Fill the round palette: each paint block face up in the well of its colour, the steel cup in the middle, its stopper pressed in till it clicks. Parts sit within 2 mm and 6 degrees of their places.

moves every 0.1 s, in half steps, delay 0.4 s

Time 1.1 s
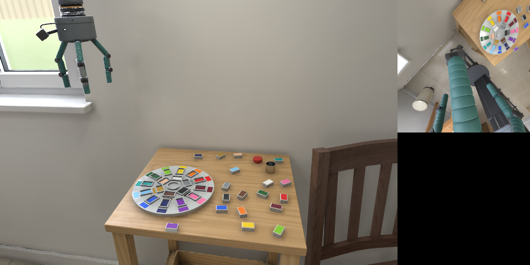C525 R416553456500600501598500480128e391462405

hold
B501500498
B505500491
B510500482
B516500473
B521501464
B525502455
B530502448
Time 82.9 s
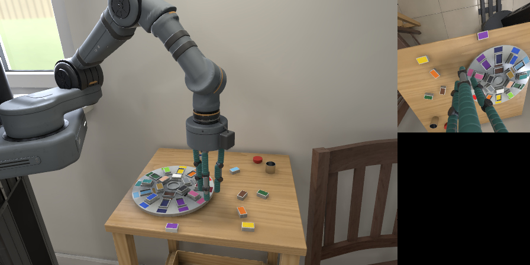C525 R507612402499600499405499469036e466500422

R547518459500532498500
R529516475500524498500
R516514488498514498500
R506510496498506498500
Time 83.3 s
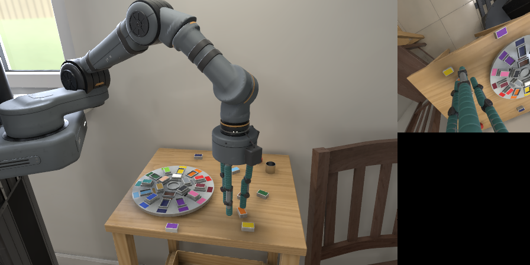C525 R521614389499600500400499495036e477510413

hold
R500500500
hold
R500502500
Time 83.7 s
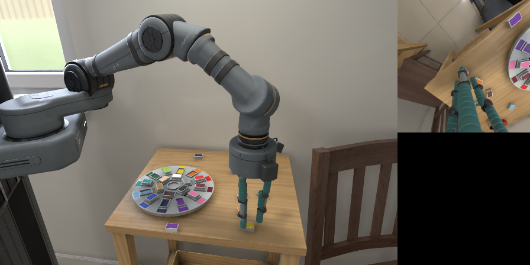C525 R528618382499600500401499514036e483516407

R500514500
R500526500500500500484
R500522500
R502510500
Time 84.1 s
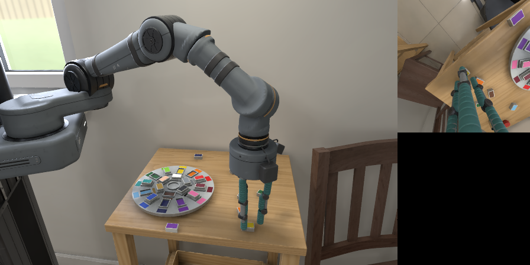C525 R529619382500600500401500515036e483516407

hold
hold
hold
hold
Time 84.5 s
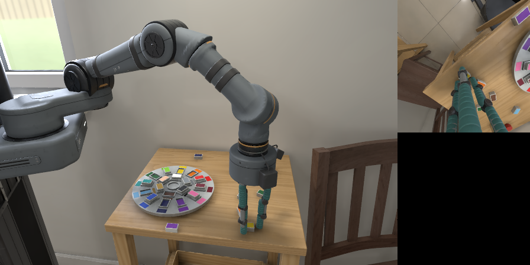C525 R529622382500600500401500515032e484519407

R498486502
R494470508500496500500
R479462527500478500500
R463464549502460500500
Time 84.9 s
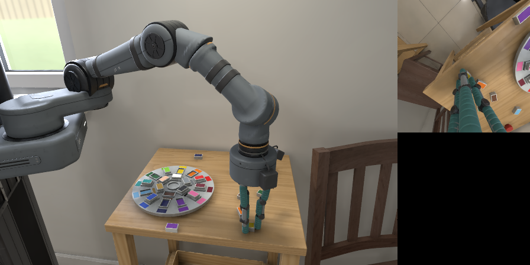C525 R529623382500600500401500515023e484519407

R450470571500450500500
R438476584500448502500
R435482590500448502500
R435488592500448502500
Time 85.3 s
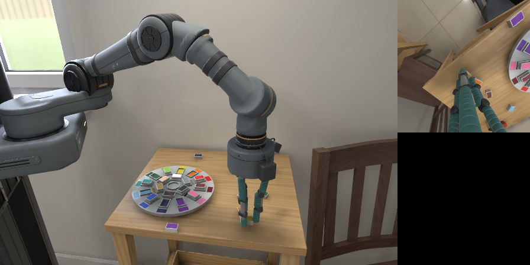C525 R527618384500600500400500508023e481514409

R435492592500448502500e452470561
R435496590500448504500e448474562
R435498590500448502500
R435500590502448502500
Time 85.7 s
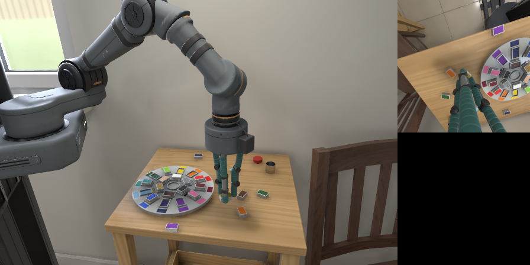C525 R515612401501600500404501470023e471503422

R435504590502448502500
R436508588500448502500
R446510576500450502500
R458512561500450502500
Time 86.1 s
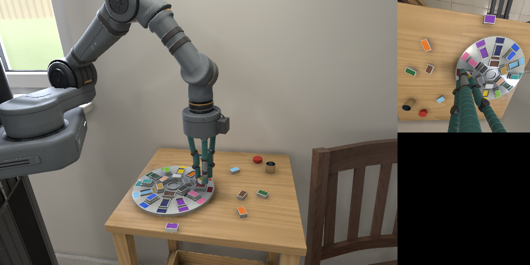C525 R501611421501600499423501436023e459496435

R471516541502454502500
R483516525502460500500
R492514512502476500500
R498512502
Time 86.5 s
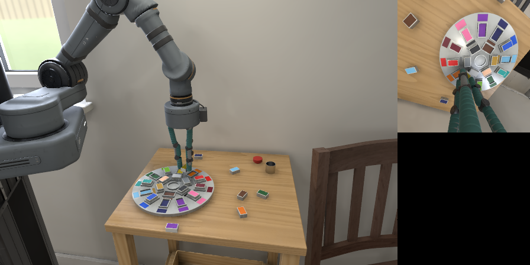C525 R487612440501600499453500412023e450492446

R502510500
R502506500500500500500
R500502500
hold
